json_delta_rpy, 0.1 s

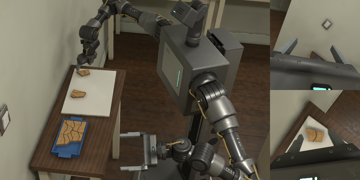R 449 -529 64, 17 -35 -92, -90 -45 0, 81. L 478 386 336, 96 -28 -7, -22 -88 43, 110. Camera 734 1175 1325, -26 -72 -64, -95 31 4

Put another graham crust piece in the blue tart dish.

{"right": {"position": {"x": 0.6, "y": 0.3, "z": -3.1}}}
